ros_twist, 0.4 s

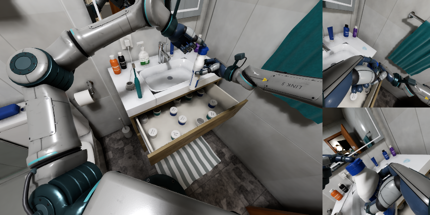R 647 -27 1025, 3 94 -34, 100 -3 0, 73, tips 14 2 123, 20 90 122, 4 89 123, -13 88 119, -28 85 105. L 582 -11 1132, -25 -83 -50, -95 10 31, 0, tips 33 -78 95, 31 -110 116, 5 -29 74, -8 -26 68, -19 -28 64. Camera 123 20 1323, 60 17 -79, 27 -96 0

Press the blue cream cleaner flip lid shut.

right_twist: {linear: {x: 0.000, y: 0.000, z: 0.000}, angular: {x: 0.00, y: 0.00, z: 0.00}}
right_gripper: {position: 0.058}
right_thumb: {thumb_x: 0.000, thumb_y: 0.000, thumb_z: 0.000}
right_index: {index_x: 0.000, index_y: 0.000, index_z: 0.000}
right_middle: {middle_x: 0.000, middle_y: 0.000, middle_z: 0.000}
right_ring: {ring_x: 0.000, ring_y: 0.000, ring_z: 0.000}
right_little: {little_x: 0.000, little_y: 0.000, little_z: 0.000}
left_twist: {linear: {x: 0.000, y: 0.001, z: -0.009}, angular: {x: 0.00, y: 0.00, z: 0.00}}
left_gripper: {position: 0.000}
left_thumb: {thumb_x: 0.000, thumb_y: 0.000, thumb_z: 0.000}
left_index: {index_x: 0.000, index_y: -0.002, index_z: -0.001}
left_middle: {middle_x: 0.000, middle_y: 0.000, middle_z: 0.000}
left_ring: {ring_x: 0.000, ring_y: 0.000, ring_z: 0.000}
left_little: {little_x: 0.000, little_y: 0.000, little_z: 0.000}
